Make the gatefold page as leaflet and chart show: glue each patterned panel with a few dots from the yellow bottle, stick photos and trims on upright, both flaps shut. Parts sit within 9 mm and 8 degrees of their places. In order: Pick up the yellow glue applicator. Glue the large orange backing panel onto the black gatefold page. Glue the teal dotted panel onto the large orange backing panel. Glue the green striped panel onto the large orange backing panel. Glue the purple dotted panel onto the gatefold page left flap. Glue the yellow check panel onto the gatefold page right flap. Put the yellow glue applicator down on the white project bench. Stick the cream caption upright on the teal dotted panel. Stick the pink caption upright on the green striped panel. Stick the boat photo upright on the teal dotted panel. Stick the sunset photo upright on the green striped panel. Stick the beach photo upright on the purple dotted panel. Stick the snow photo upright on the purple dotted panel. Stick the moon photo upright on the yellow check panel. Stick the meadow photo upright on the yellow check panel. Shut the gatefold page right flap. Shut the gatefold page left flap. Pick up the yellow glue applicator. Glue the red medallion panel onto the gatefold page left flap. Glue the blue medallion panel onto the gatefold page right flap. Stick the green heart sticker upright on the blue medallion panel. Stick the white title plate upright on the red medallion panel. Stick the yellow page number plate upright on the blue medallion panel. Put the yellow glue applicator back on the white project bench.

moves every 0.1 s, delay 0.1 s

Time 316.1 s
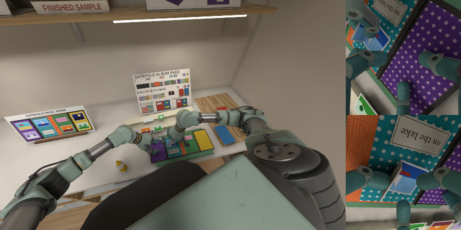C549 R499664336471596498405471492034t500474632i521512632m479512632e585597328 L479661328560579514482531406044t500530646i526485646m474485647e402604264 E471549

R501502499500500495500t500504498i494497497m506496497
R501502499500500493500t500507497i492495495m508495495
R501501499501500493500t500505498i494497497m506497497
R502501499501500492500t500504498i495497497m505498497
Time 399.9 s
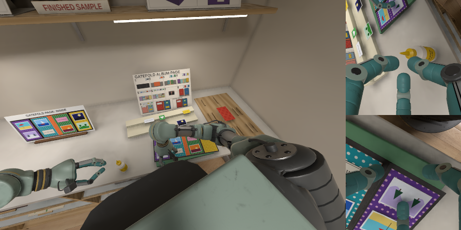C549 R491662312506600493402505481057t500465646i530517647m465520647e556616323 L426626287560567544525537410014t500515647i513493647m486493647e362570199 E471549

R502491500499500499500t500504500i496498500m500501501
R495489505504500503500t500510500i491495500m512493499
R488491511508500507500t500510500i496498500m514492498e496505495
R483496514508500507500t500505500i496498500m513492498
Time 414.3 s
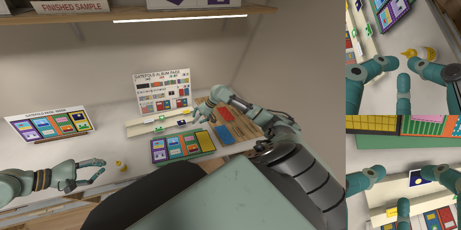C549 R537647367463593497407463509049t500467647i528517647m472516647e602596315 L425626287560567544524537410014t500515647i513493647m486493647e362570198 E471549

R475513517504468510500
R481517513503478507500
R487520508502488504500
R494515502
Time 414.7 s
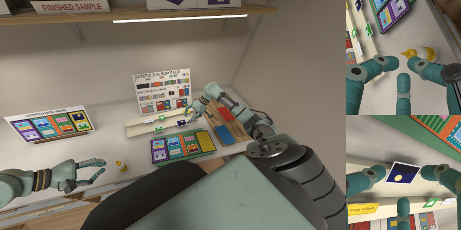C549 R528652373456588486415453476049t500467647i528517647m472516647e590602320 L426626287560567544524537410014t500515647i513493647m486493647e362570198 E471549

R498507499501499501500
R501500499
hold
hold
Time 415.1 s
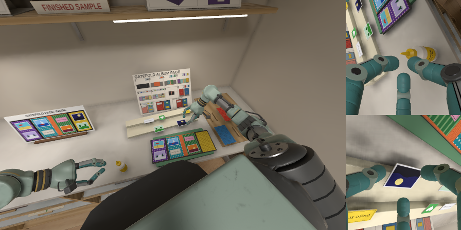C549 R527655373455588486416453473049t500467647i528517647m472516647e589604320 L426626287560567544524537410014t500515647i513493647m486493647e362570198 E471549

hold
hold
R493507497
R486515495500499499500e484513499
R483519493e481515498
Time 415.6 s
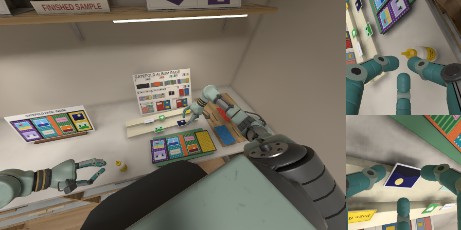C549 R525658373455588486416453473049t500467647i528517647m472516647e587606320 L426626287560567544524537410014t500515647i513493647m486493647e362570198 E471549

R486515495e484513498
R489510495
R490507496t500503500i498498500m502499500
Rt500505499i495497499m504498499
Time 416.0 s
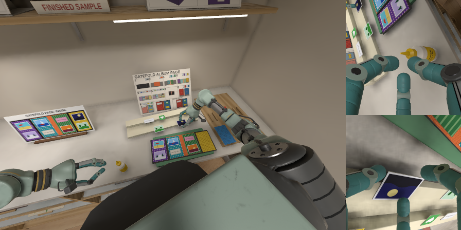C549 R521663371456588485416453473049t500468647i528516647m472516647e583609319 L426626287560567544524537410014t500515647i513493647m486493647e362570198 E471549

R499499499t500504500i497498500m503498500
R501496499t500503499i498499499
R501495499t500505498i496498498m504498498
R501495500t500505498i495497498m505497498
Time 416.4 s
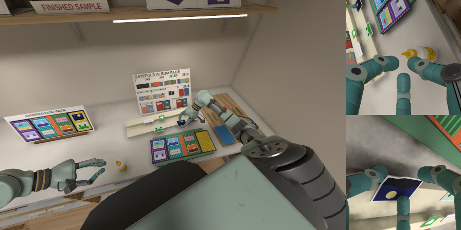C549 R520662371456588485416453473041t500471646i524514646m475514646e582609319 L426626287560567544524537410014t500515647i513493647m486493647e362570198 E471549

R501495500t500505499
R501495500t500504499i496498499m503498499
R501496500t500503500i498499500m501499500
R500496500t500503500i498499500m502499500
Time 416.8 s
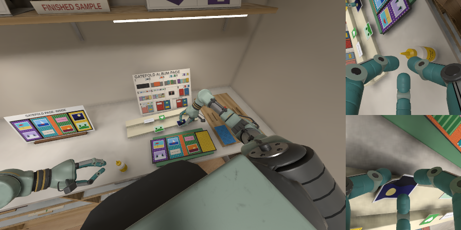C549 R521661371456588485416453473031t500475645i519511644m480512644e583609319 L426626287560567544524537410014t500515647i513493647m486493647e362570198 E471549

R500496501
R501497501t500503500i498499500m502499500
hold
R502499501t500503499i498498500m502499500
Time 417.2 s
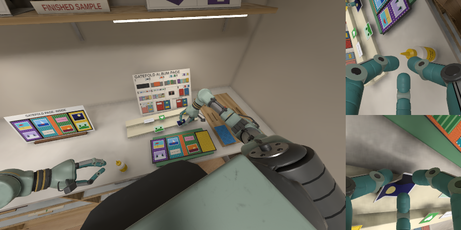C549 R521661372456588485416453473027t500477646i517510645m481511644e583608320 L426626287560567544524537410014t500515647i513493647m486493647e362570199 E471549

R503499502i498499500m502499500
R504500502t500503499i497498500m503498500
R504500502i499499500m502499500
R504500502t500502499i498499499
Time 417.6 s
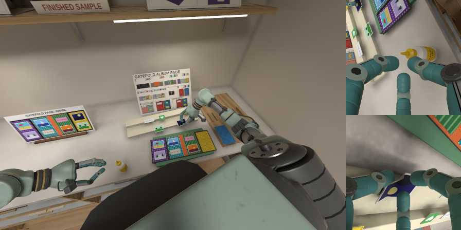C549 R522661372456588485416453473021t500480645i515509645m484509644e583608320 L426626287560567544524537410014t500515647i513493647m486493647e362570199 E471549

R504500501t500503499i498499499m502499499
Rt500502500
Rt500502500
R501499498i498499500m502499500
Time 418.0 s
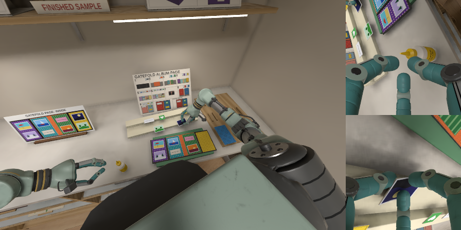C549 R522662373456588485416453473017t500482644i514508644m485509644e583608320 L426626287560567544524537410014t500515647i513493647m486493647e362570198 E471549

R501498498t500501500
R501493499t500501500
R500485499t500502500i499499500m502499500
R500475499i499499500
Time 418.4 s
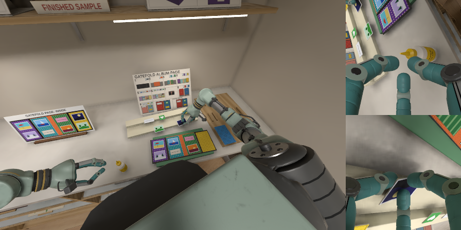C549 R523660373456589485416453473014t500484644i512507644m487508644e584607320 L426626287560567544524537410014t500515647i513493647m486493647e362570198 E471549

R500469499i498499500
R501464499t500502500m502499500
R500465499
R500475499t500502500i498499500
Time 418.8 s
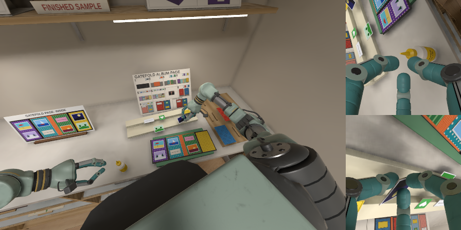C549 R522647373456589486416454473010t500486645i511506644m489507644e588602323 L426626287560567544524537410014t500515647i513493647m486493647e362570198 E471549

R500488499t500502500m502499500
hold
Ri500500501m500500501
Rt500500501
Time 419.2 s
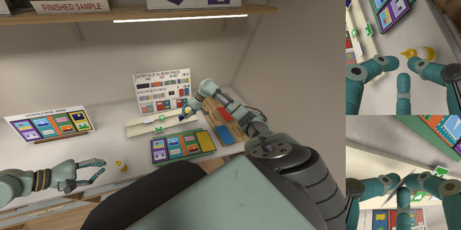C549 R522645373456589485416453473008t500487645i510506645m490506644e588600323 L426626287560567544524537410014t500515647i513493647m486493647e362570198 E471549

R501497498t500501500i499499500m501499500
R505487494500501501500t500504498i495497497m505497497
R513478488500501502500t500505498i494497497m506496497
R528477475499503505500i495497497e538488480
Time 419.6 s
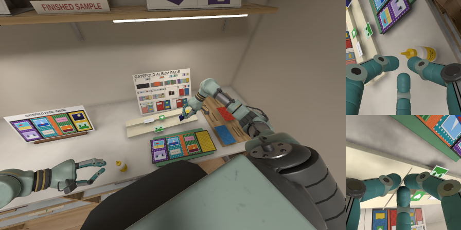C549 R524642371455588486416453474002t500489644i507504643m492505643e592598322 L426626287560567544524537410014t500515647i513493647m486493647e362570198 E471549

R541485463498504507500t500505498i495497497m505497497
R546494457498505508500t500507497i493495496m507496496
R544499459498504507500t500508496i491494494m509495494
R541504462498503506500t500510494i489492492m511493492
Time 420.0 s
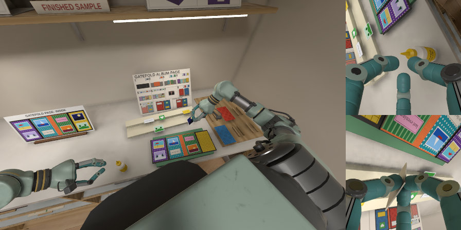C549 R539638358446583487419445479001t500490644i506504643m494505643e611592308 L426626287560567544524537410014t500515647i513493647m486493647e362570198 E471549

R539510464498503506500t500511494i488492491m512492491e532492457
R536515467498503505500t500512494i486492491m513492492e523503456
R526520474498502504500m513492492e511512466
R516522484i486491491
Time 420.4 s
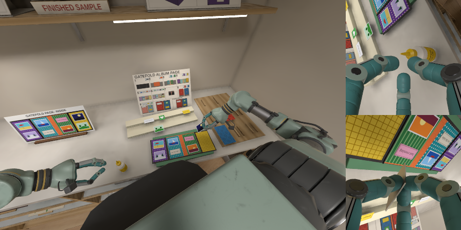C549 R552644346440579487423439483000t500491644i506504643m494504643e621592293 L425626287560567544524537410014t500515647i513493647m486493647e362571199 E471549

R506516492t500512493i485491490m513491491
Rm514491490
hold
R500499499
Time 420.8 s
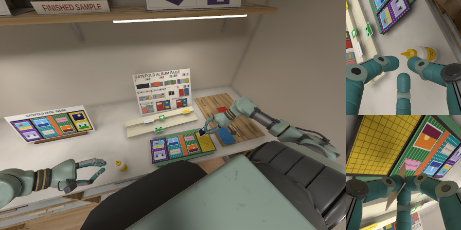C549 R553648345440579487423439484000t500491644i506504643m494504643e621594290 L425626287560567544524537410014t500515647i513493647m486493647e362571199 E471549

hold
R501500499t500511494i487492491m512492492
R501508498499498498500t500508496i490494494m509494495
R502515498499497497500t500506497i493495496m506496496
R501518498499497497500t500505498i494496497m505497497
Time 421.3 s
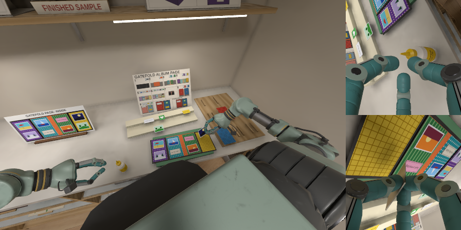C549 R553650345442580485422440483000t500491645i506504644m494504643e620595291 L425626287560567544524537410014t500515647i513493647m486493647e362571199 E471549

R501516499500499497500t500504498i495497497m504497498
R502511499502500491500i496497497m503498498
R504508499504500484500t500504498i497498498m502498498
R504506499505500479500t500503498
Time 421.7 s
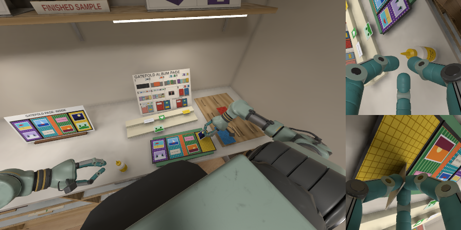C549 R554656344451586486416449481001t500490645i506504644m494504644e619595293 L425626287560567544524537410014t500515647i513493647m486493647e362570199 E471549

R502507500505500478500t500503499m502498499
R501508499505500478500i498498499e492497518
R499510499505500478500t500503499e488503519
R499511498505500477500m501499499e484508519
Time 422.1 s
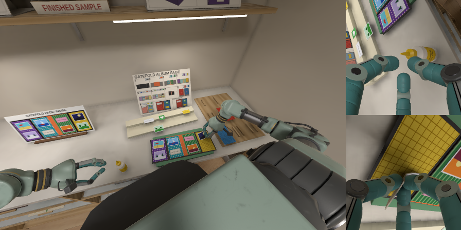C549 R556660345476597491406475478001t500490645i506504644m493504644e617593299 L425626287560567544524537410014t500515647i513493647m486493647e362570199 E471549

R498510499504500479500e482511518
R498506499503500486500
R499503499t500502499i498499499
R499501498t500501500i499500500m500499500
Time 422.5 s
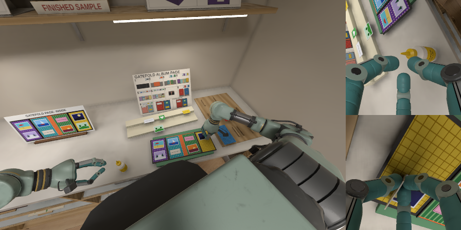C549 R556663345496600495403495478002t500490645i506505644m493505644e612596303 L426626287560567544524537410014t500515647i513493647m486493647e362570199 E471549

Rt500499500i501500500m499500500
Rt500498500i502501500
hold
hold
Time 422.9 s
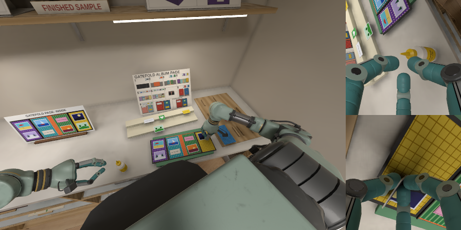C549 R555663345496600495403495478005t500487646i508505644m492505644e612596303 L425626287560567544524537410014t500515647i513493647m486493647e362570199 E471549

hold
Rt500501499
hold
hold
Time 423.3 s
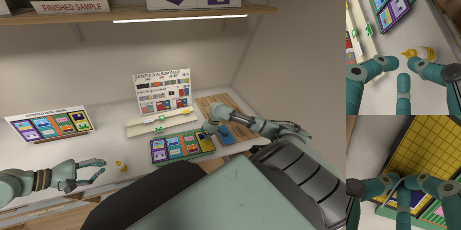C549 R555663345496600495403495478006t500487646i508506644m492505644e612596303 L425626287560567544524537410014t500515647i513493647m486493647e362570199 E471549

R499499499499500497500t500502499
R499500499498500493500
R498501499497500490500
R498502500497500490500
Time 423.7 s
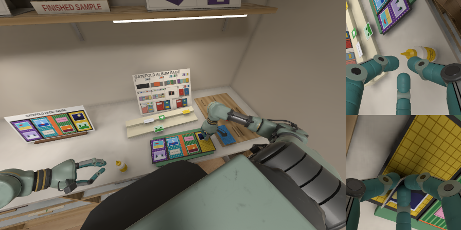C549 R555663345502600493403501478006t500487645i508506644m492505644e609597306 L425626287560567544524537410014t500515647i513493647m486493647e362570199 E471549

R499503500t500502499i501499500
R500505500499500497500
hold
Rt500503500
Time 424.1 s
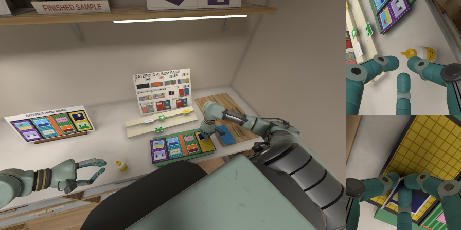C549 R555664345509599492403506478006t500487645i509505644m493506643e607598309 L426626287560567544524537410014t500515647i513493647m486493647e362570199 E471549

Rm499498501
hold
Rt500503499
Rm498497501
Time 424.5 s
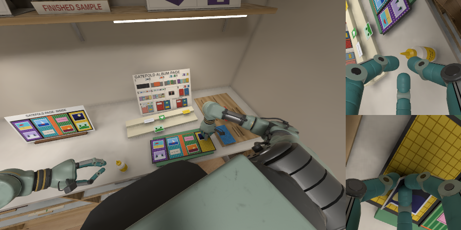C549 R555664345509599491403506478005t500488646i509505644m494506644e607598309 L425626287560567544524537410014t500515647i513493647m486493647e362571199 E471549

Rt500503499i499499501
Rt500500499i502501501m495499501
R502503497m494499501
R503503497t500498499i503503501m492500501
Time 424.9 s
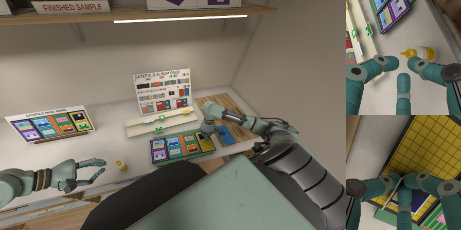C549 R555664345508599491403506478005t500488645i509504644m493505643e607598309 L426626287560567544524537410014t500515647i513493647m486493647e362571199 E471549

R504502496t500494500i508506502m487503503
R504501495t500492501i510507503m485503504
R505500495t500488502i515509504m480506505
R505500495t500488502i515509505m479508506
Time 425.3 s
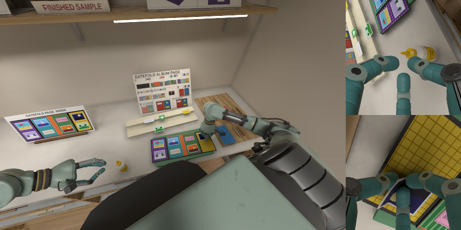C549 R556664344508599491403506478016t500482645i516509645m488504642e608598308 L426626287560567544524537410014t500515647i513493647m486493647e362570199 E471549

R505500496t500486502i510506502m477512506
R505500497t500487501i509505502m477514506
R505500497t500487501i508505501m475516506
R505500497t500488500i508505501m473517506
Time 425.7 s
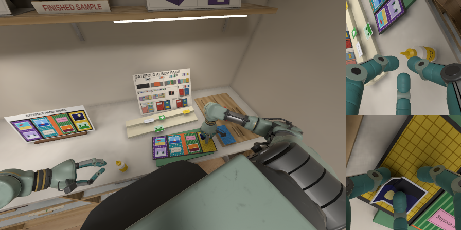C549 R557664343508599491403506477042t500468647i527515647m478509643e609597308 L426626287560567544524537410014t500515647i513493647m486493647e362570199 E471549

R504501496t500498500i502501500m475517505
R503502496i501500500m475518504
R503503497t500503500i499499499m478517503
R503503497t500499500i501501499m478516502
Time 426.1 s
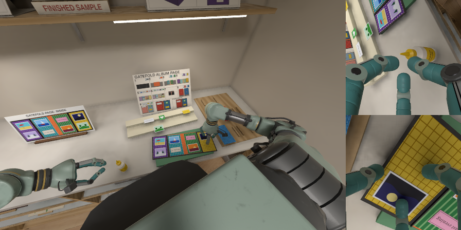C549 R558663343508599492403506478054t500466647i529517647m467517645e610595308 L425626288560567544524537410014t500515647i513493647m486493647e362571199 E471549

R503504496m480515502
R502503496i502501500m481514502
Rm483513502
R500504498m485512503
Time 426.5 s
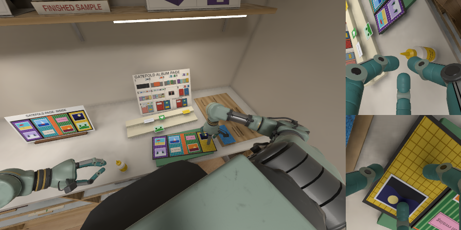C549 R559662342508599492403506478059t500464647i531518647m464520647e611594307 L425626288560567544524537410014t500515647i513493647m486493647e362571200 E471549

Rm486512503
Rm487511503
Rm488511503
Rm489511503
Rm489510503
R500504498m490510503
R500498497m490510502
R499491498499500500500t500505500i496498500m499503501
R495490504503500504500t500512500i490495500m512494499
